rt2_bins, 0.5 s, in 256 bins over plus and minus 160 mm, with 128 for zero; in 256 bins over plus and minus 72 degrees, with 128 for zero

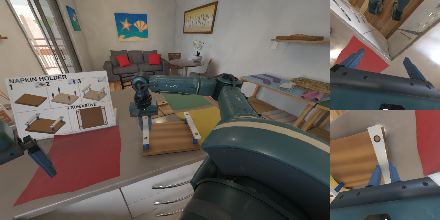R 424 -324 979, 0 0 -100, 66 75 0, 23. L 350 40 1104, 0 0 -100, 0 100 0, 110. Base. Head -49 33. Camera 87 -67 1334, 55 -64 -54, -76 -65 0

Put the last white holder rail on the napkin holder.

0 128 128 118 128 128 128 255 128 128 128 128 128 128 0 128 128 128 128 128
